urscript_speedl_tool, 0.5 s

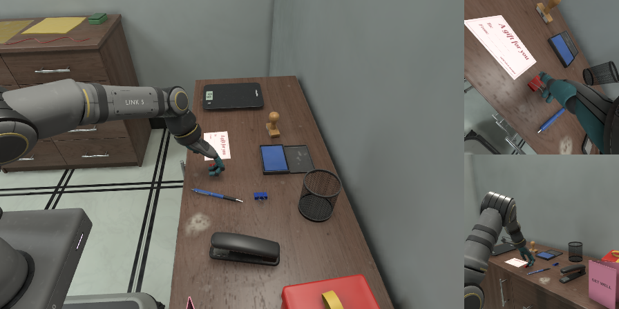R -103 544 512, -31 94 -15, 94 32 5, 0, tips 54 80 67, 20 68 89, 4 71 93. Camera 571, -2 69 73, 100 3 0

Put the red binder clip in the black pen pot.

speedl(in_tool([0.015, 0.015, -0.041, -0.20, -0.27, 0.09]), a=5)
rq_move(255)
set_thumb([0.000, 0.000, 0.000])
set_index([-0.003, -0.011, -0.006])
set_middle([0.000, 0.000, 0.000])
